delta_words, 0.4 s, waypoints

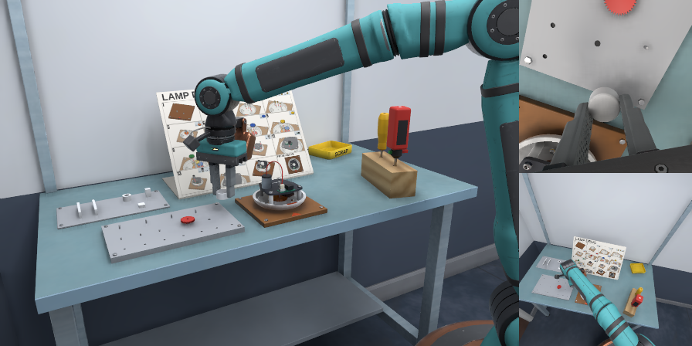R -93 347 913, 0 100 0, -87 0 49, 29. Base. Camera 410, -1 32 95, 100 3 0

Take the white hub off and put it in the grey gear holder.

R left 2 down 35 near 7 tipaway 0 close 28 B500500500
